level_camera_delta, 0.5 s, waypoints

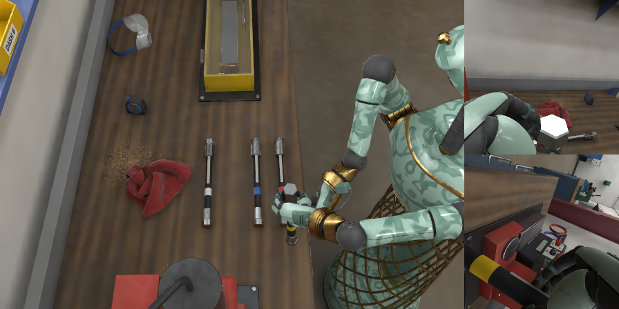R 104 1050 501, -89 45 0, 2 3 -100, 16, tips 13 22 104, 19 51 105, 3 51 105. L 92 939 497, -1 60 80, 99 -8 7, 23, tips 13 -20 104, 17 -55 105, 3 -56 105. Camera 1282, -3 84 54, 100 4 0

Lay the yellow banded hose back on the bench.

R499500500500500500486t501515496i499490496m500496498 L500515501500500500485t501487497i500508498m500504498
